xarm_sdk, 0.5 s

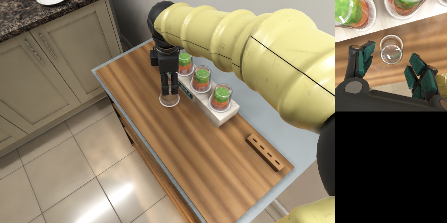R 754 -9 998, 0 0 -100, -87 -50 0, 74. Camera 360 -203 1566, 44 23 -87, 41 -91 -3
arm.set_servo_cartesian([754.0, -9.5, 998.2, 180.0, -0.2, -60.1])
arm.set_gripper_position(563)

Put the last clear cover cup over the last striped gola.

arm.set_servo_cartesian([753.3, -9.4, 992.9, 180.0, -0.2, -59.6])
